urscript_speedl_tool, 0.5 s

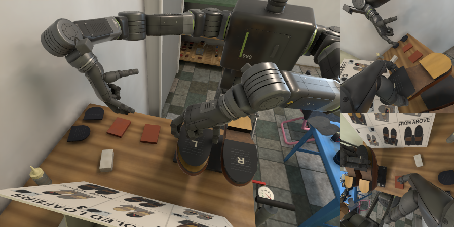R -99 375 474, 79 44 42, -11 79 -60, 96, tips 15 -13 123, 23 106 124, 6 106 126, -10 40 66, -22 39 59. L 87 411 340, -1 100 0, 97 1 -24, 86, tips 15 4 124, 24 -97 125, 6 -97 125, -10 -44 56, -22 -42 50. Base. Camera 578, 3 70 71, 100 -4 0

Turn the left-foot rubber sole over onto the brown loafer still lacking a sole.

speedl(in_tool([-0.096, 0.007, -0.015, -0.64, -0.85, -0.36]), a=5) # right
rq_move(0) # right
set_thumb([0.000, 0.000, 0.000]) # right
set_index([0.000, 0.000, 0.000]) # right
set_middle([0.000, 0.000, 0.000]) # right
set_ring([0.000, 0.000, 0.000]) # right
set_little([0.000, 0.000, 0.000]) # right
speedl(in_tool([-0.001, 0.002, 0.008, 0.00, 0.00, 0.00]), a=5) # left
rq_move(65) # left
set_thumb([0.000, 0.000, 0.000]) # left
set_index([0.000, 0.000, 0.000]) # left
set_middle([0.000, 0.000, 0.000]) # left
set_ring([0.000, 0.000, 0.000]) # left
set_little([0.000, 0.000, 0.000]) # left
set_base([0.000, 0.000, 0.000])
